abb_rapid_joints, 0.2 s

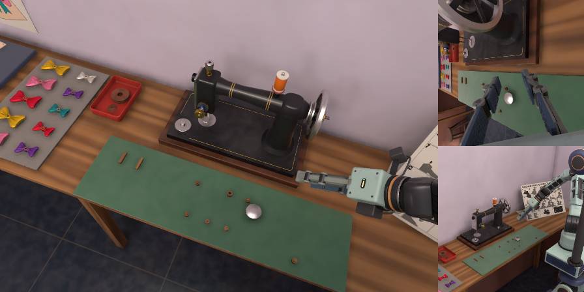R joints 62 44 36 103 26 49 -61, 520 -115 131, 30 62 -72, 25 -78 -57, 44. Torso joints 379. Base. Camera 143 31 750, 53 12 -84, 30 -95 6
MoveAbsJ [62.3,44.3,35.9,102.6,25.7,48.5,-60.6], vmax, fine, tool0;
g_MoveTo 43.6;
Set_torso [378.5];
Set_base [0.0,0.0,0.0];

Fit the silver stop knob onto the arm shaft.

MoveAbsJ [63.5,41.0,38.8,111.0,25.2,39.8,-67.4], vmax, fine, tool0;
g_MoveTo 47.6;
